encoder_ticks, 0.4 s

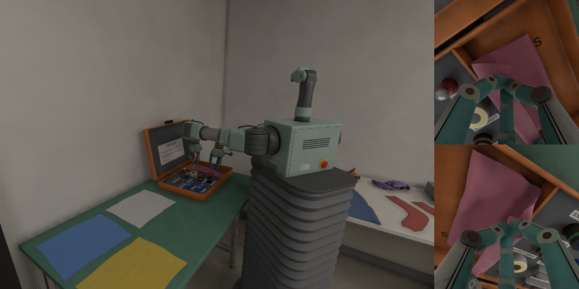R joints 80 -13 -91 55 -129 92 93, 543 174 89, 10 12 -99, -63 78 3, 0, tips 0 -5 148, 9 6 147, -6 3 148. L joints 89 32 -104 59 -106 78 -46, 666 269 101, 16 -8 -98, 62 -77 17, 0, tips 0 4 147, 8 -3 148, -7 -4 149. Torso joints 435. Base. Camera -601 677 622, 87 -39 -28, -40 -92 4
2961,1895,1014,2669,578,3094,3103,0,0,-5,148,9,6,147,-6,3,148,3058,2408,867,2722,846,2941,1525,0,0,4,147,8,-3,148,-7,-4,149,435,0,0,2048

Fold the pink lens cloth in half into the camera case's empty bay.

2952,1907,997,2669,565,3084,3103,3,0,9,140,-7,-4,137,10,-6,137,3029,2380,885,2686,854,2907,1528,6,0,-9,140,-10,5,137,12,7,137,436,0,0,2048
